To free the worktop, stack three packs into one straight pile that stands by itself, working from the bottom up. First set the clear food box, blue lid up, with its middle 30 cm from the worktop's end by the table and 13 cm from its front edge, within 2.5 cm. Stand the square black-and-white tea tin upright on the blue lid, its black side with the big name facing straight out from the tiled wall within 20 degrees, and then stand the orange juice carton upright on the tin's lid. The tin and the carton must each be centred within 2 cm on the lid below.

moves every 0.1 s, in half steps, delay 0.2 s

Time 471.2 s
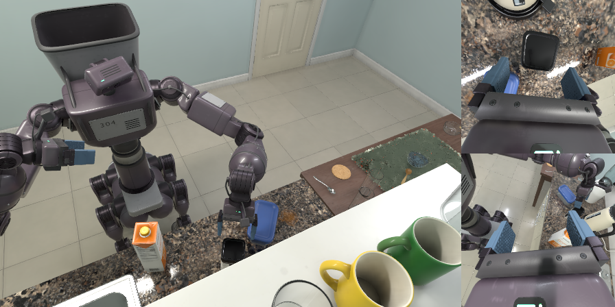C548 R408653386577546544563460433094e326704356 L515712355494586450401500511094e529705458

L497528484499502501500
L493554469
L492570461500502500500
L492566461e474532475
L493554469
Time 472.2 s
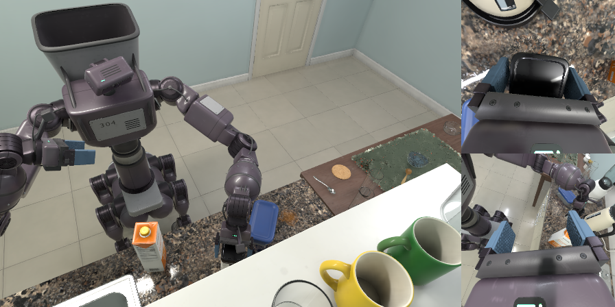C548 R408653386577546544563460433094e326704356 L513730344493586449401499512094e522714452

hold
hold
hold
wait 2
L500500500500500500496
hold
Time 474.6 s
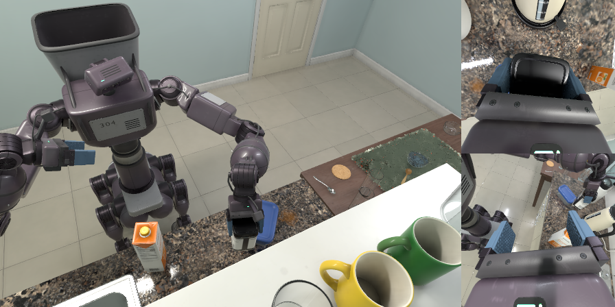C548 R408653386577546544563460433094e326704356 L526699359509586449402499482081e531699458

L570500580501476499500
L566506575500476500500
L550534558500478500500
L531560537500480500500
L515562516500486500500
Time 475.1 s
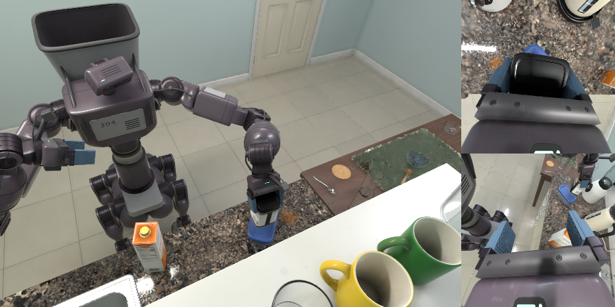C548 R408652386577546544563460433094e326704356 L542704377520586452408500461081e538699478

L505544506
L499522501
hold
hold
hold
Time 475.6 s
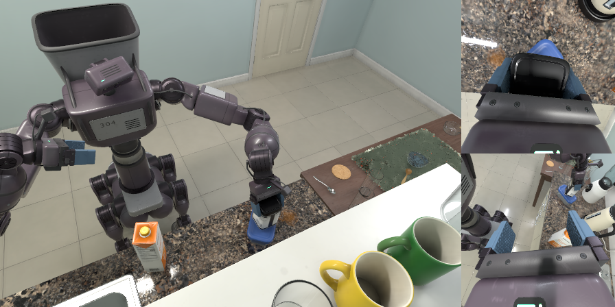C548 R408653386577546544563460433094e326704356 L544712379522586453410500457081e538704482

L500498500
L497500500
L494502500
L493504501
L496506501
L497508500500500500513
hold
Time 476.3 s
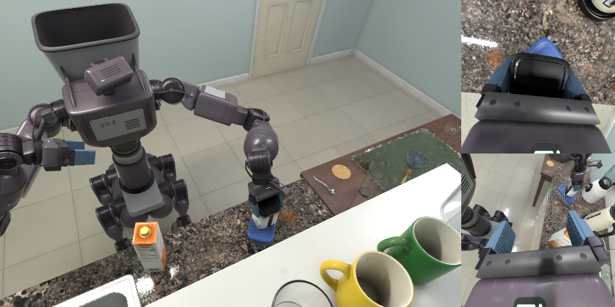C548 R408653386577546544563460433094e326704356 L543713379522586453410500457081e537704482

hold
hold
hold
hold
hold
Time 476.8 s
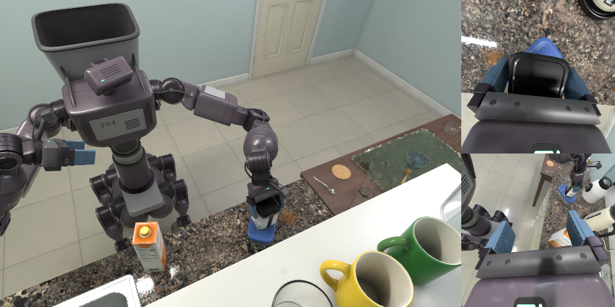C548 R408653386577546544563460433094e326704356 L542714378522586453410500457094e537704482

hold
L492466518
L481432536
L470410544500502500500e511464515
L457414536501504499497e506468503
L434432511503508500500
L411450489501510501495
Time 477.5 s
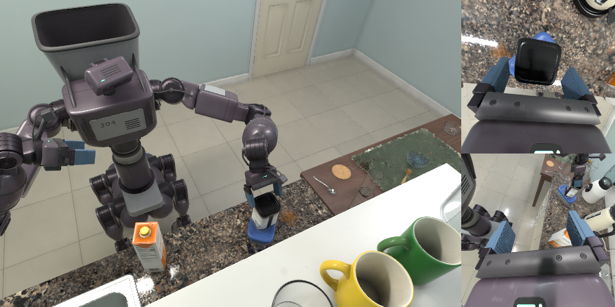C548 R408652386577546544563460433094e326704356 L537699386522585453409500457094e539698485

L398472471501512501500
L396482460500514500500
L397488455500514500500e481488425
L397490455500512500497e479476430
L396492457501512501500e474482427
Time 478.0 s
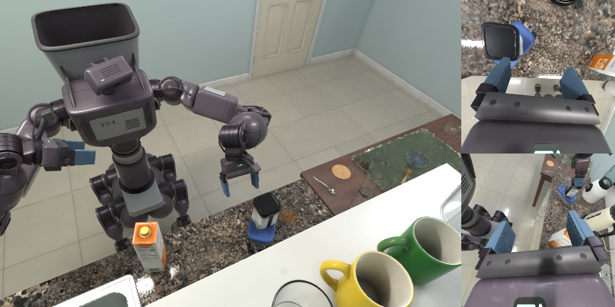C548 R408653386577546544563460433094e326704356 L512689380517586452406500467089e536694468

L396492457501512501500e468480426
L397494455501512501500e464484425
L397490455500514500500e462472429
L396492457500514500500e459466432
L397490455499512501497e452472430
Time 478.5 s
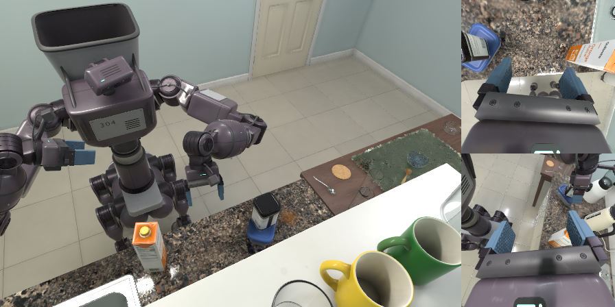C548 R408653386577546544563460433094e326704356 L484687368511587451402500478086e527688448

L399492457501512501497
L399494457501512501497
L408492462500512500500
L424492469500510500500
L457496482
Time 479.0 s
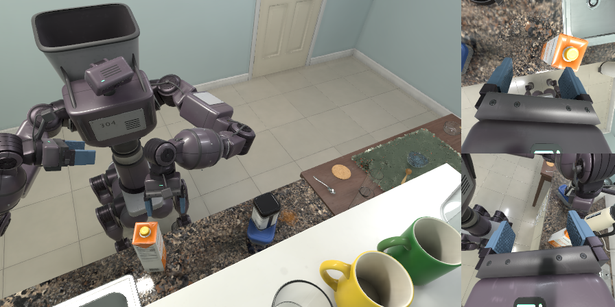C548 R408653385577546544563460433094e326704356 L457685357505587451401500489083e512683429

L486500494
hold
hold
hold
L500500500
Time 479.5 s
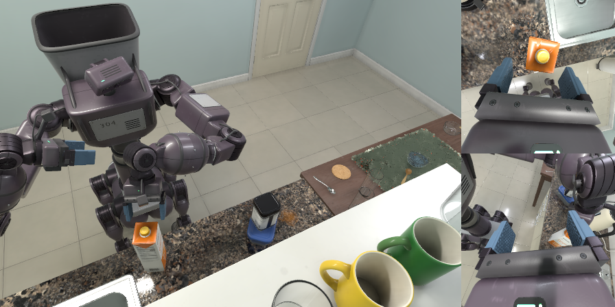C548 R408653386577546544563460433094e326704356 L449684354504587451400500493083e508682426

L496516496499502501500
L486542488
L484566477
L492572464
L500566465
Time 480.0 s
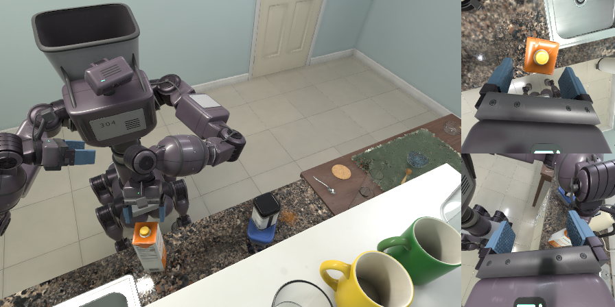C548 R408653386577546544563460433094e326704356 L447692351503587451400500494083e507686425

L503552470
L501534480
hold
L501502499
L501498501499502501496
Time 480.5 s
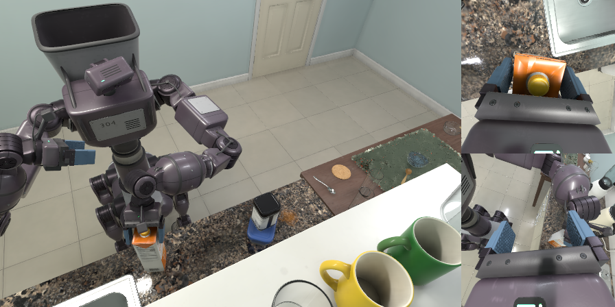C548 R408653386577546544563460433094e326704356 L447704344503587451400500493083e505692424

hold
L500500500500500500500
L500500500500500500496
hold
L500500500500500500496
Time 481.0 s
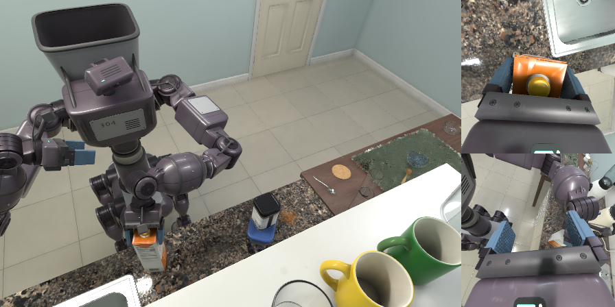C548 R408653386577546544563460433094e326704356 L447704344502587450400499494075e505693425

hold
L500500500500500500496
hold
L500500500500500500496
hold
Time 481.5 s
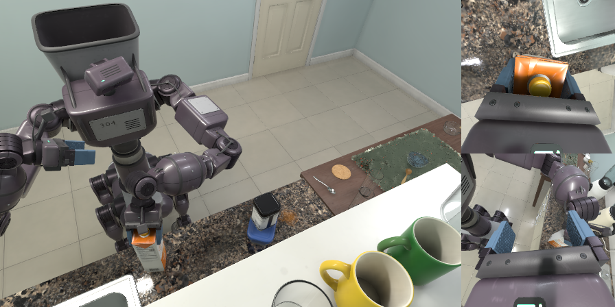C548 R408653386577546544563460433094e326704356 L447704344502587450400499494068e505693425

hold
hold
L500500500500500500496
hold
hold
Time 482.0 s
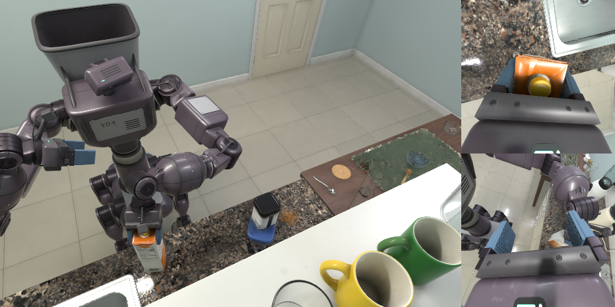C548 R408653386577546544563460433094e326704356 L447704344503587450400500494066e505693425

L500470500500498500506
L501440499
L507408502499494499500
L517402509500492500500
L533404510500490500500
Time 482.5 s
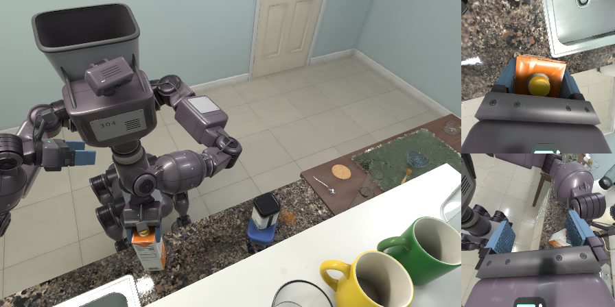C548 R408652385577546544563460433094e326704356 L447696344503587450400500493067e504686423

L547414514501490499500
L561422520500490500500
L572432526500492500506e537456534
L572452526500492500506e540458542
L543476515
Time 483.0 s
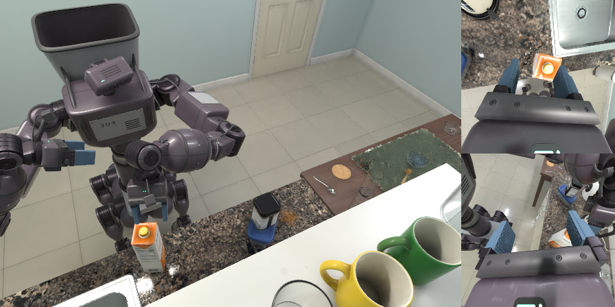C548 R408653386577546544563460433094e326704356 L459672348508587451401500484062e510672428

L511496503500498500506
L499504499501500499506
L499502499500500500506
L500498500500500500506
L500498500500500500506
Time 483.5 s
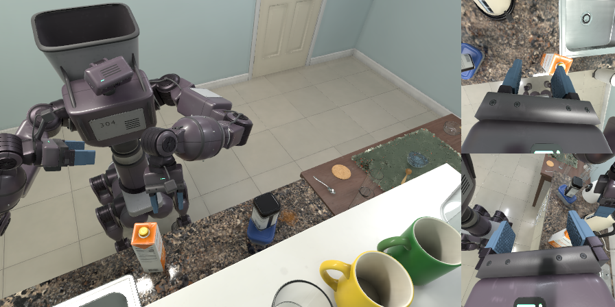C548 R408653385577546544563460433094e326704356 L467667351509587451402500481052e513669431

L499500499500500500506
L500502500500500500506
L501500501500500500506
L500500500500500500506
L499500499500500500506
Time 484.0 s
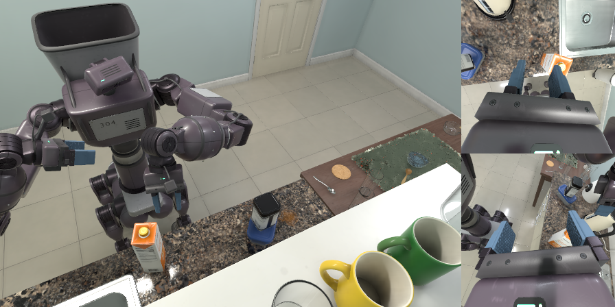C548 R408653386577546544563460433094e326704356 L467667351509587451402500481042e513669431

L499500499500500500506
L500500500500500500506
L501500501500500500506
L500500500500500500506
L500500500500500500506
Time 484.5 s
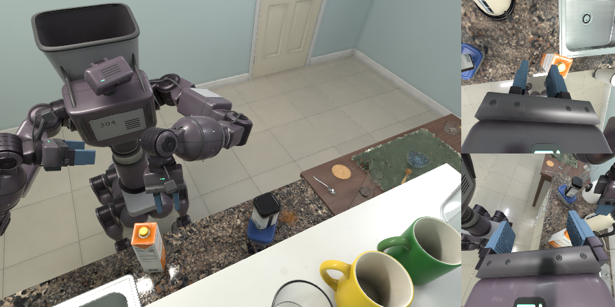C548 R408653386577546544563460433094e326704356 L467667351509587451402500481032e513669431

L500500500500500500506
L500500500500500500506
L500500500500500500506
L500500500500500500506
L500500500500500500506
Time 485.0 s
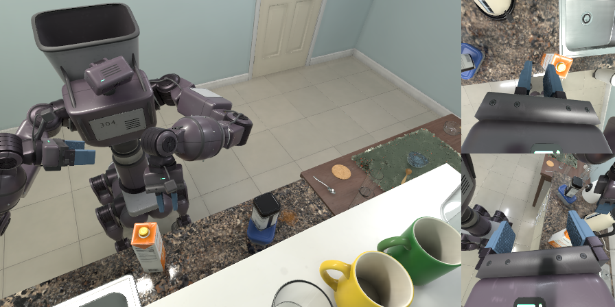C548 R408653386577546544563460433094e326704356 L467667351509587451402500481022e513669431

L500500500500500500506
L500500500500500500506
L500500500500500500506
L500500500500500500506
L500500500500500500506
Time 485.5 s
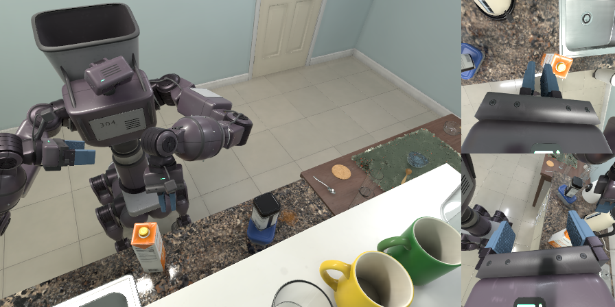C548 R408653386577546544563460433094e326704356 L467667351509587451402500481012e513669431

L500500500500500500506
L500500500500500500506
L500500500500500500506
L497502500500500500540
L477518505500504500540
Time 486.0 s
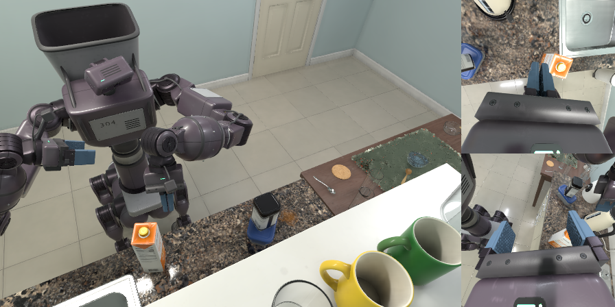C548 R408653386577546544563460433094e326704356 L467667351509587451402500481002e513669431

L450540510500510500540
L433556512500512500540
L429560514501512501540
L431554514501512501540
L441546513500512500540
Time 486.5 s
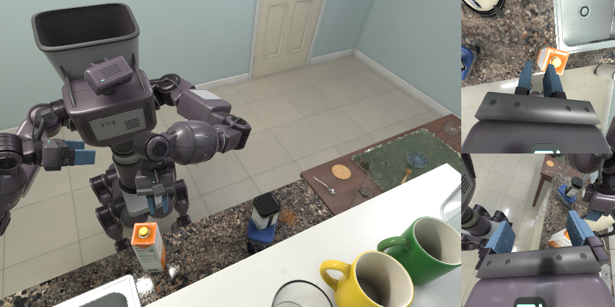C548 R408653386577546544563460433094e326704356 L456676353506587451401500488038e510675428

L464528508
hold
hold
hold
hold
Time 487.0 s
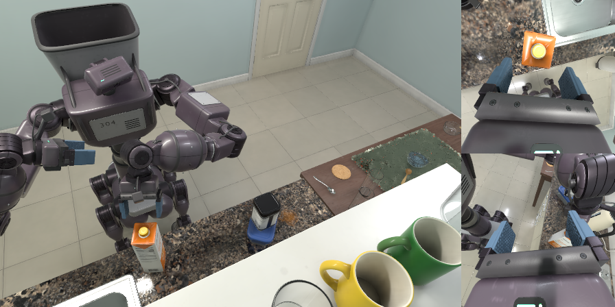C548 R408653386577546544563460433094e326704356 L446684355503587450400500494084e508679426

hold
L501528483503500500500
L500558467
L501576459
L503572459
L503560468
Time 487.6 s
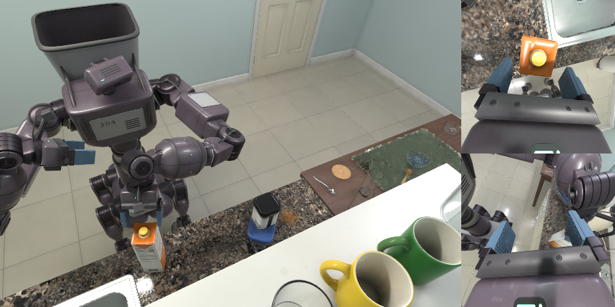C548 R408653385577546544563460433094e326704356 L446697348503588452400500494084e507684425

L501544477
L499524487
hold
hold
L500498500500502500496
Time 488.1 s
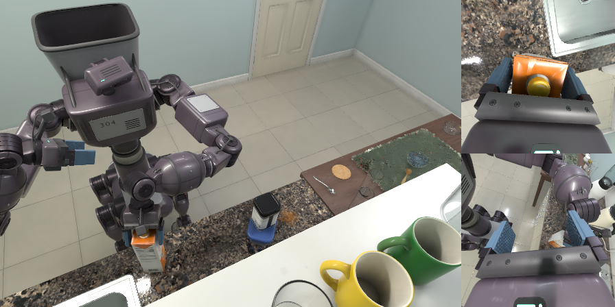C548 R408653386577546544563460433094e326704356 L446705344503587452400500494084e505689424

hold
L501500499500500500500
L500500500500500500496
hold
L500500500500500500496
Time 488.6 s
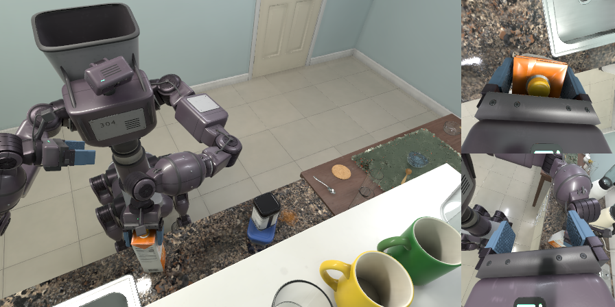C548 R408653386577546544563460433094e326704356 L446705344503587452400500495077e505689424

hold
L500500500500500500496
hold
L500500500500500500496
hold
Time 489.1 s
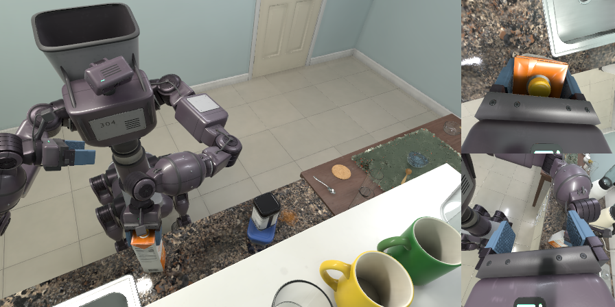C548 R408653386577546544563460433094e326704356 L446705344502587452400500495067e505689424

L500500500500500500496
hold
L500500500500500500496
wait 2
L500472500500498500500
L501440501
L507408502499494499500
L517396506499492499500
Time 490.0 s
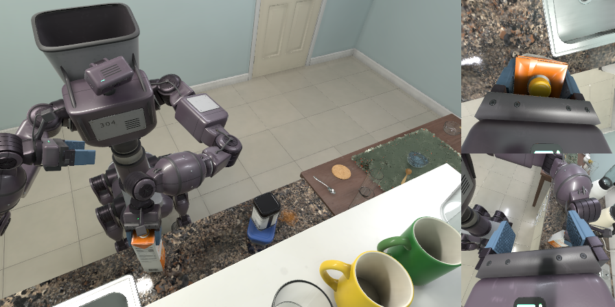C548 R409653385577546544563460433094e326704356 L446701344503588452400500494066e505686424

L532396511499490499500
L547406516499490501506
L564420523499490501500
L575430526500490500500
L585444531499490499500
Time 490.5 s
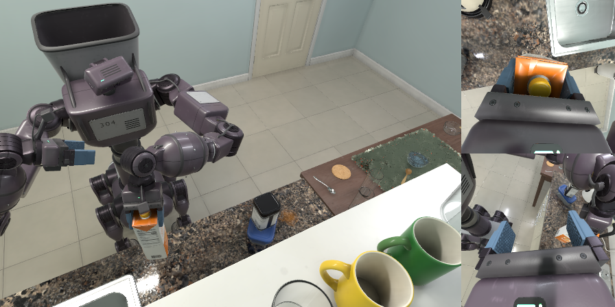C548 R408653385577546544563460433094e326704356 L457674348507587452401500485066e508671426

L589454533499490499500
L595466536500490500500e548480553
L596468534500490500500e548472562
L596468534500490500500e545476564
L595466536500492500500
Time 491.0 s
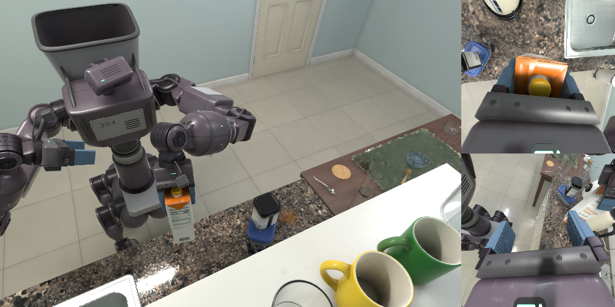C548 R408653385577546544563460433094e326704356 L478663355511588453403500477066e520665440

L595470536500492500500
L596472534500490500500
L596470537500490500500
L594466538500490500500
L595468536499490499500
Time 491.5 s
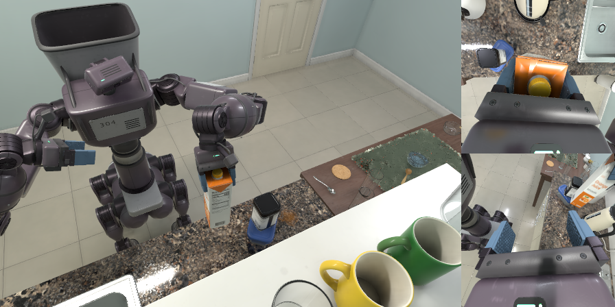C548 R408653385577546544563460433094e326704356 L507654366515588454405500468066e529661455

L596470534500490500500
L596474534500490500500
L593480537500490500500
L581508532500490500500
L563534524500492500500
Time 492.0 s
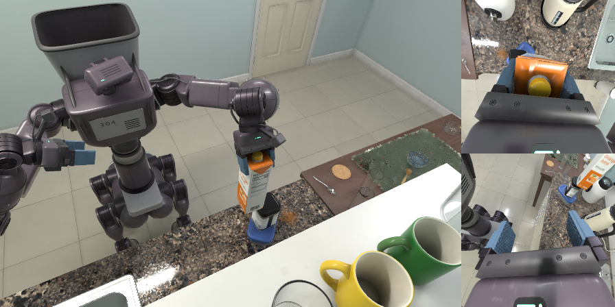C548 R408653386577546544563460433094e326704357 L533648376519587455408500460066e534658466

L536546513
L511538506500498500500
L497520503
L496504501
hold
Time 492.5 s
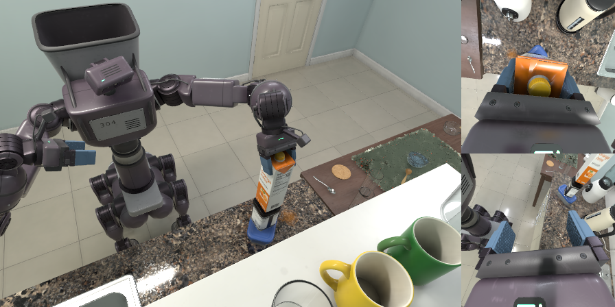C548 R409653385577546544563460433094e326704356 L542657379521587456410500456066e537663473

hold
hold
hold
hold
L497496500
